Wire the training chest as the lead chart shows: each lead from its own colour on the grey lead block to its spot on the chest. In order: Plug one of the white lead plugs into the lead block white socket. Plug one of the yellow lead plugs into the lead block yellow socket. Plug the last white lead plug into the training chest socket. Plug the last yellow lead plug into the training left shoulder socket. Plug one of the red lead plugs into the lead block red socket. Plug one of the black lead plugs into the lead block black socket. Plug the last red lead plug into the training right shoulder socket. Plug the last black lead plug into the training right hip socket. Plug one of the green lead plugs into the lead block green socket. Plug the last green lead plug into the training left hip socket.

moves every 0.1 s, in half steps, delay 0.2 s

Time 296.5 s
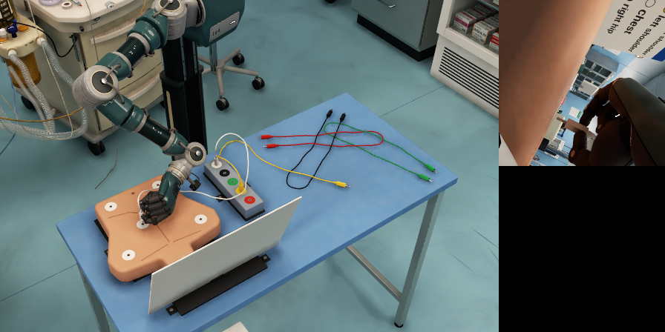C544 R417815525409526466536503407001t518535606i518557608m507546562r490544556l478542550e394742573

R500508503
Rt501512494i503488492
Rt502514492i503486490
R500502503t502516491i504484489
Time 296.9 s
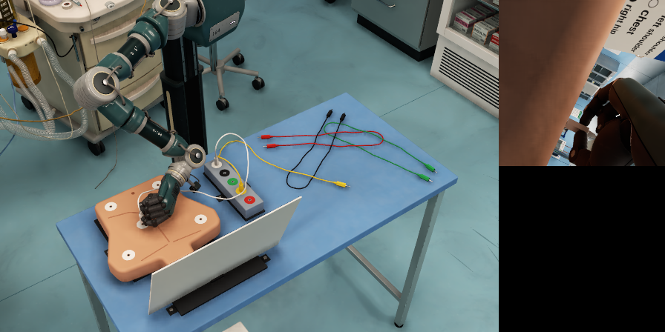C544 R417817525410526466536502407001t518536606i518557608m507546562r490544556l478542550e395743573

Rt502518489i504482487
Rt503520487i505480485
Rt503522485i505478483
R501508506
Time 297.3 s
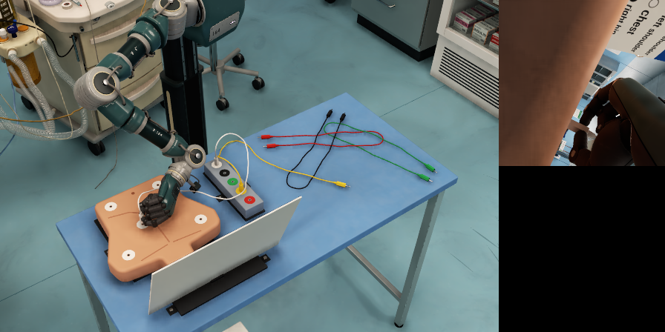C544 R416817525410526466535502407001t518536606i518557608m507546562r490544556l478542550e395743573

R501514506
R501514506500500500500
R501512506
R501514506
R501514506
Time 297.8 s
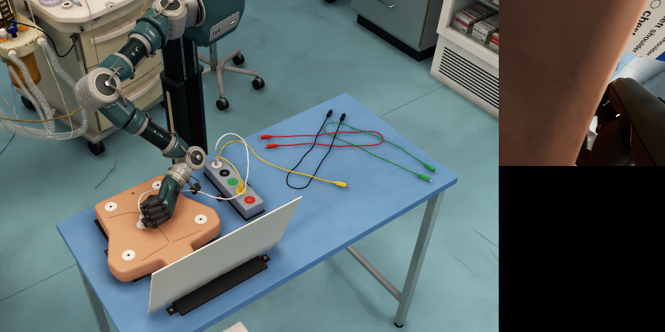C544 R416818525410526466535501406000t517536606i518558608m507546562r490544556l478542550e396744572

R499512504
R498508503
R500508503
R502510504
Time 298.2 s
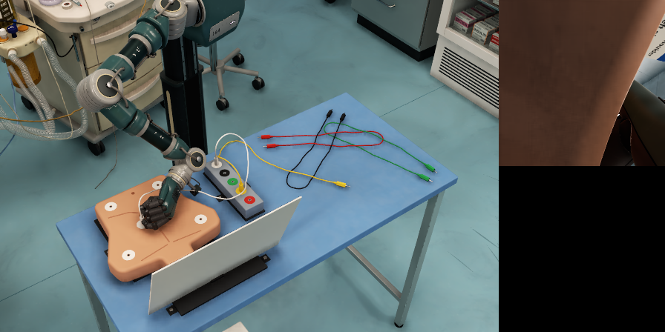C544 R416820525410526466535501406000t516536606i518558609m507546562r490544556l478542550e397744572

R505510506
R504512508
R503512510
R502512511
R500512510
